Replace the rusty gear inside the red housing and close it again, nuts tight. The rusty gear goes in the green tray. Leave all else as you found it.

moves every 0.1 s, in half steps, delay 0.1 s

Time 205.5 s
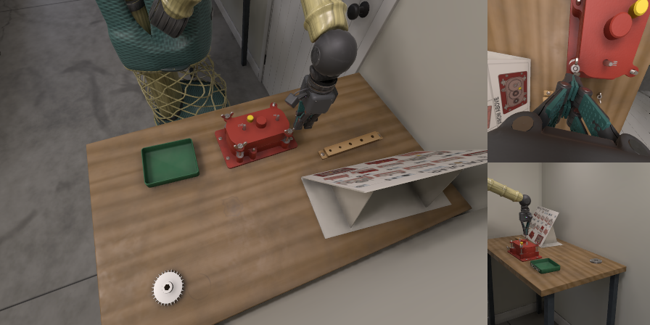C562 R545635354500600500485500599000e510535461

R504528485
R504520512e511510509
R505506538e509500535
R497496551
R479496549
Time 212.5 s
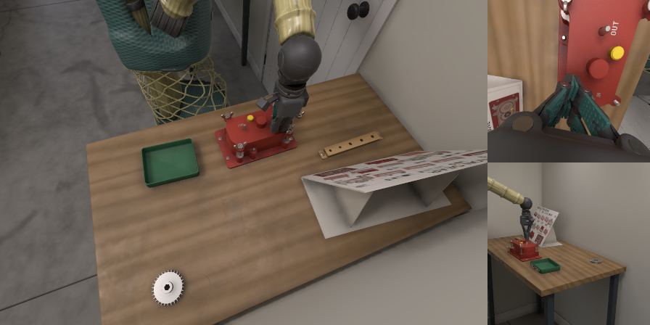C562 R528638354500600500484500599000e503530460

R547500471e525522476
R566498493e529524494
R574498510e529522508
R569498519e526518517
R542486514e514506514
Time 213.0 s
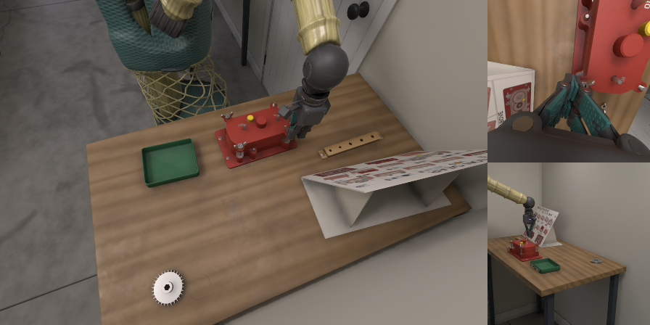C562 R542638350499600500484500599000e509536455

R513476508500502498534e499496510
R489478506500514498500e498494514
R477488511500526500500
R470496516500530500500
R464498517500532500500
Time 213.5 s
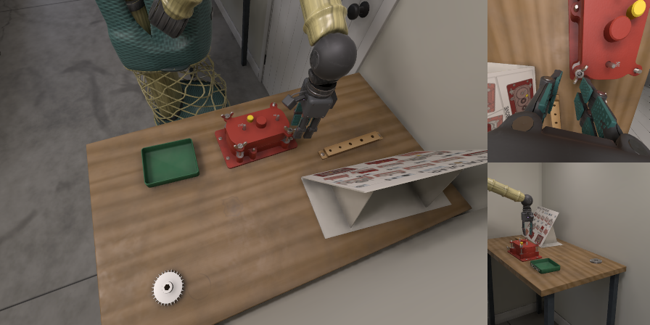C562 R542635353500600500500500600034e511536461

R468496515500534500500
R479498511500530500500e515510520
R493500505500518500500
hold
hold
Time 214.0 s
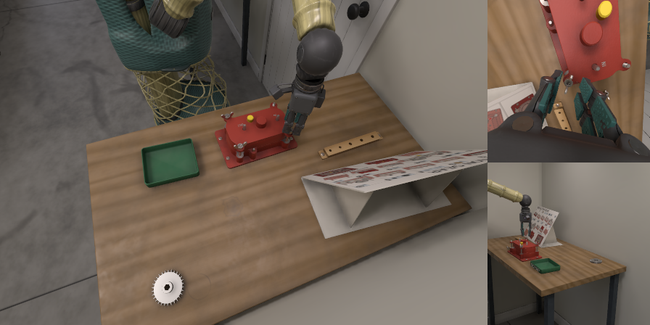C562 R537634355500600500521500598034e513537465

R498498500
R500500500
R500510500
R498522502
R498528502
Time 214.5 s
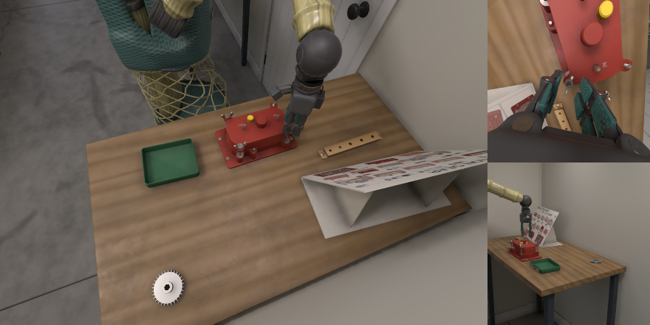C562 R537636355500600500520500598034e513537465

R500524500
R500514500
hold
hold
R500498502500500500466
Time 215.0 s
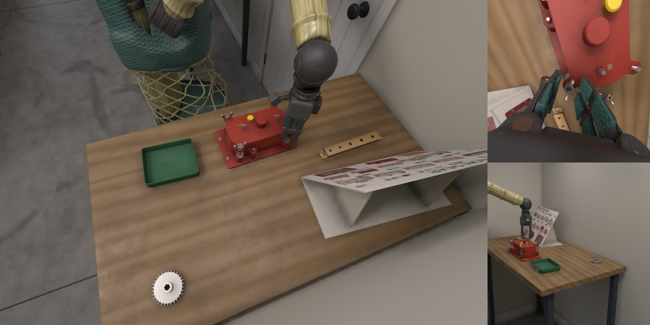C562 R537640355500600500520500598034e514538463

hold
hold
hold
R500500500500498500500
R500500500500480500500
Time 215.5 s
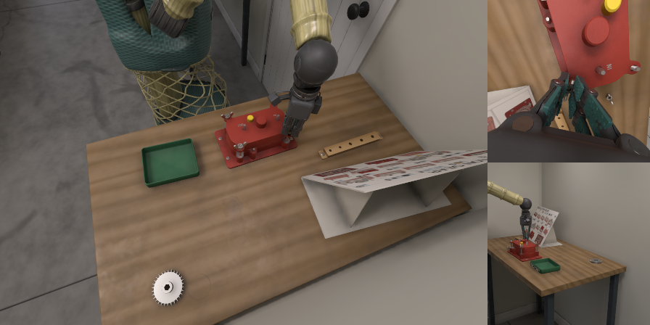C562 R537640355500600500520500598012e514538463

R500498500500456500500e474482487
R500498500500430500500
R500498500500412500500e441460468
R500496500502404500500
R500496500502404500500e429462455
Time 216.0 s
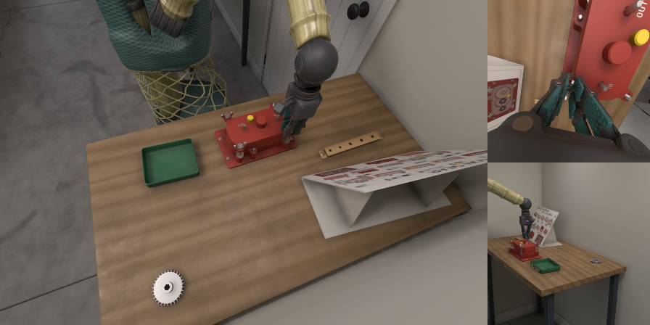C562 R537640355499600500456500590012e502530456

R500496502502404498500
R500496502502406498500e429470453
R500496500500422498500
R502496502500442500500
R500498502500468500500
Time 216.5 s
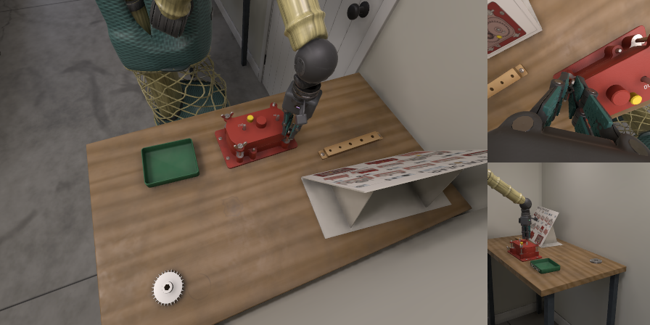C562 R537639355500600500407500538012e487524447

hold
hold
R500484502
R502472502500502500500
R512464511500508500500
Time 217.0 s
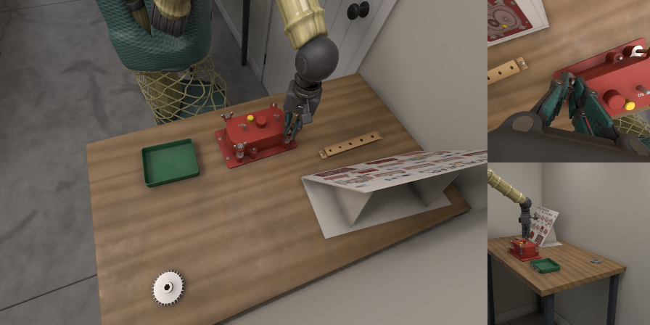C562 R537637355500600500404500530012e483522445

R525468521500518500500e523502535
R545480534500528500500e543510549
R559498546500534500500e555516551
R559518546500536500500e559522546
R552538541500538500500
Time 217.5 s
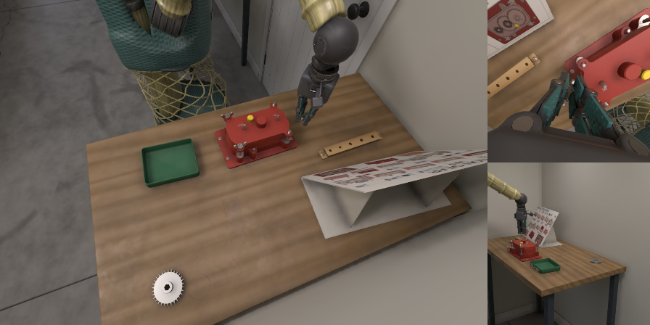C562 R548633363500600500413500550012e491524455

R541562535500538500500
R532578526500536500500e559536516
R525586521500532498500e557538506
R520584515500528498500e549536501
R510570511e533530493
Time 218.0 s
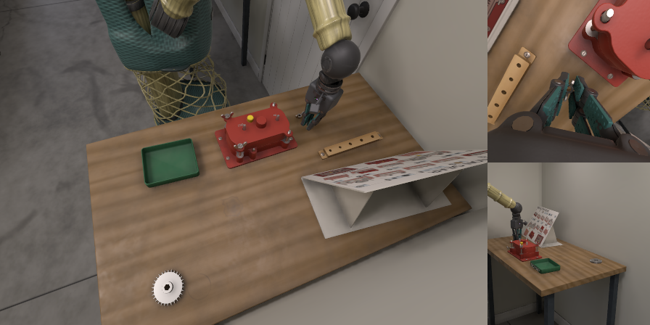C562 R557652370500600500434500575012e507533461

R501554504500504500500e520520487
R498530500
R500512500500500498522
R500502502
R498500502500500500500
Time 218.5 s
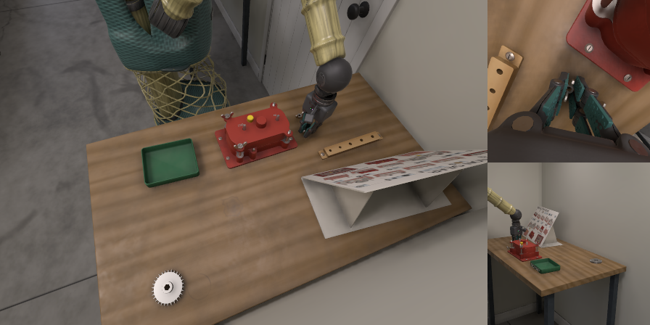C562 R558662371500600500438500578020e512538459

hold
hold
hold
R500488500
R500472500
R496446499500504500500
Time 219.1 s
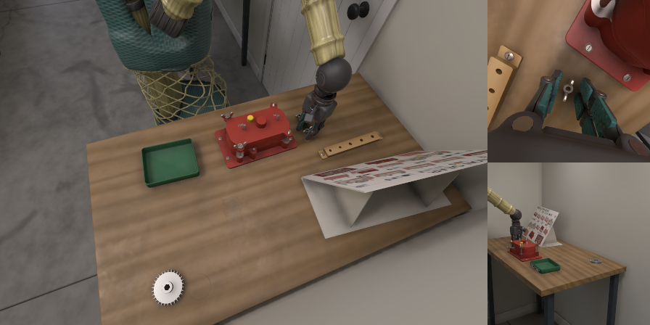C562 R558661371500600500438500578034e511537459

R489424495500508500466e479480525
R478410489500510500500e476476528
R470408484500514500500e473476522
R456420474500518500500
R445440467500518502500
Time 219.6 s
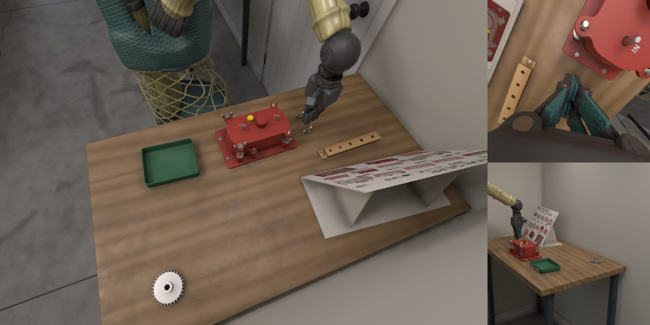C562 R554642369500600500444500583000e506531465

R432468459500518502500
R419488453500518500500e479490477
R410500450500518500500e482492470
R410502450500518502500e481492466
R412502449498516502500e479494465
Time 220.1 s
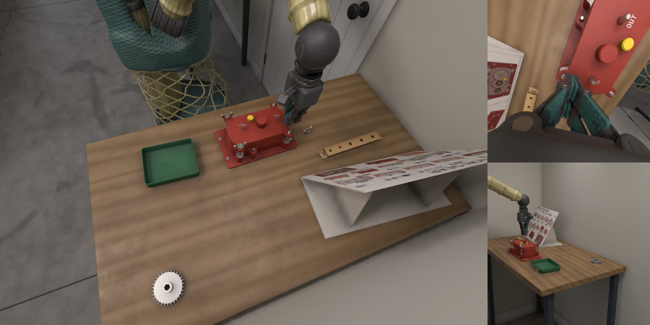C562 R532634356500600500461500592000e497526458

R412504449498516500500e479496465
R417502453500518500500e483498466
R426500458500518502500
R447500469498518502500
R467500482498516500500
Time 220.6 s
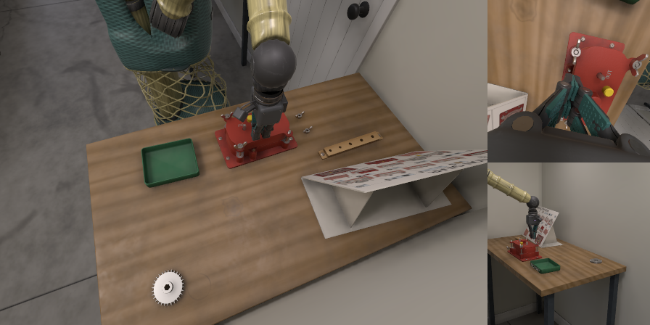C562 R510634343500600500476500597000e492526449

R485500494500510500500
hold
hold
R502498502498500502500
R500498502
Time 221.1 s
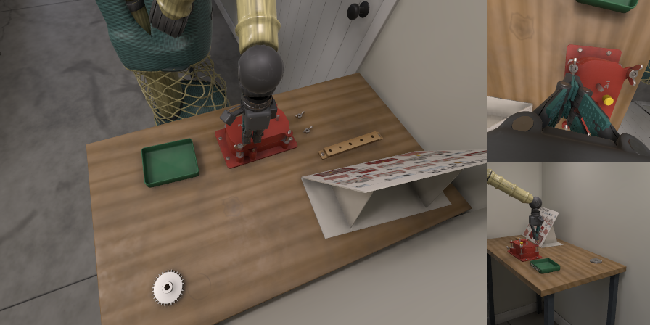C562 R507635342500600500482500598000e492526448

R500500500
R502502488
R505506477
R505520477
R504528485e511514478
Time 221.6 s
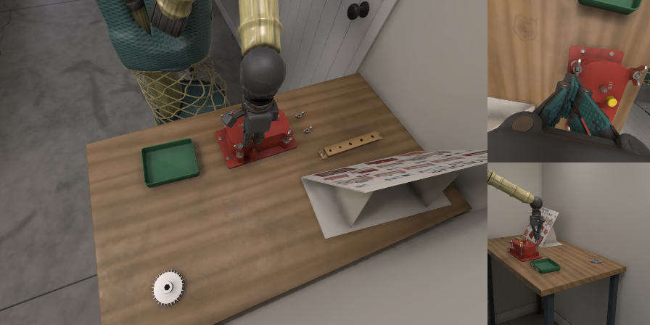C562 R508635339499600500482500598000e493527446

R506520511e510504503
R505506538e504492530
R493496551e496486541
R477494550e487484538
R453496529e477482521
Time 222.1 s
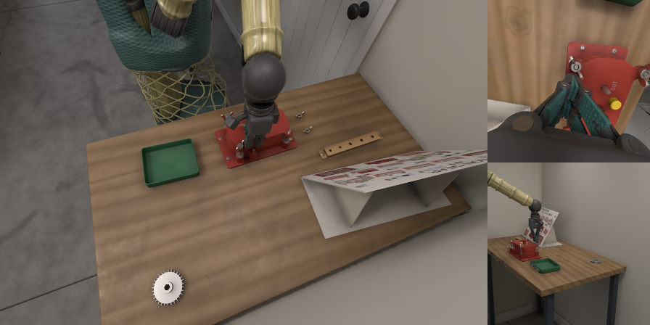C562 R509640343500600500482500598000e494527449

R432500507e470482500
R424500490e467486482
R432498477e468490474
R457498466e481500464
R482500454e497510460
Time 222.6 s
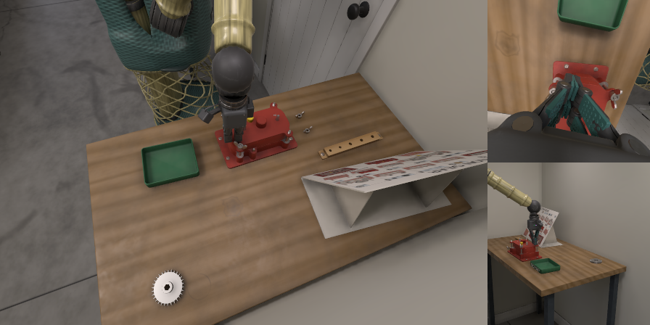C562 R492639344500600500482500598000e486523447

R505500451e507516461
R522500455e513520466
R547500473e524518483
R566498495e533516502
R575498514e536514515
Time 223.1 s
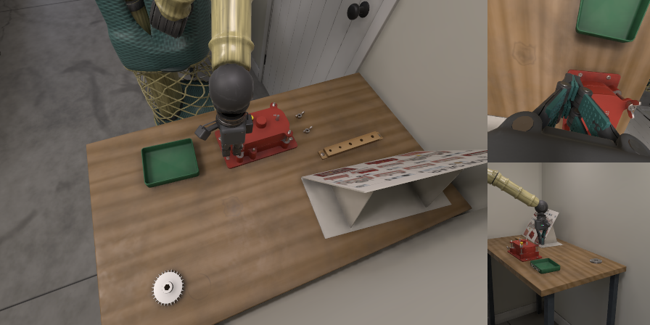C562 R497639334500600500482500598000e490527440

R568498525e532510526
R545498536e519500534
R519498548e505492540
R495498551e496486541
R476498548e487482534
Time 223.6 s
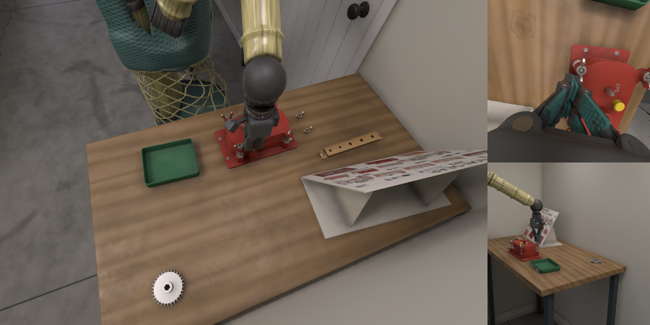C562 R509639340499600499482500598000e495528447

R451496529e476480517
R432498507e468482500
R426498490e466486485
R432498477e468492474
R457500466e483500464
